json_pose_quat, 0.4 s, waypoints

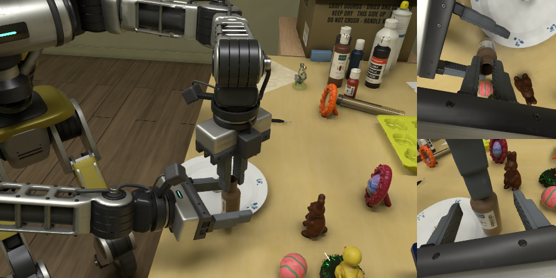R 541 229 84, 21 94 -26, 98 -22 0, 75. L 540 225 132, 0 0 -100, 1 100 0, 18. Camera 879 -76 541, -65 48 -59, 60 80 0
{"right": {"position": [0.541, 0.229, 0.084], "rotation": [0.380, -0.620, -0.495, -0.476], "gripper": 0.075}, "left": {"position": [0.540, 0.225, 0.132], "rotation": [0.002, -0.003, -1.000, -0.001], "gripper": 0.018}}

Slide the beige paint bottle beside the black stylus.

{"right": {"position": [0.536, 0.203, 0.091]}, "left": {"position": [0.529, 0.244, 0.132], "rotation": [0.001, -0.003, -1.000, 0.000], "gripper": 0.000}}
